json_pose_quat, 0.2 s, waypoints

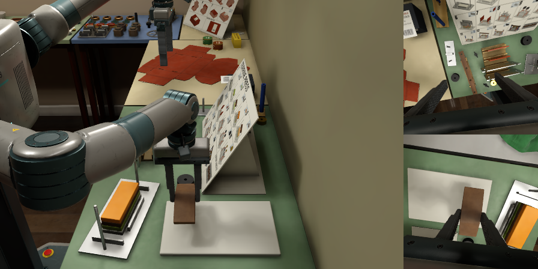R 600 -159 106, 1 0 -100, -100 -4 -1, 53. L 492 348 291, 0 0 -100, 0 -100 0, 128. Base. Camera 694 -874 758, -6 84 -54, 100 6 -1
{"right": {"position": [0.600, -0.159, 0.106], "rotation": [0.004, -0.722, 0.692, -0.005], "gripper": 0.053}, "left": {"position": [0.492, 0.348, 0.291], "rotation": [0.002, 1.000, 0.000, -0.001], "gripper": 0.128}, "base": [0.000, 0.000, 0.000]}

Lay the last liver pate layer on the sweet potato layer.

{"right": {"position": [0.533, -0.150, 0.118], "rotation": [0.000, -0.700, 0.714, -0.002], "gripper": 0.052}}
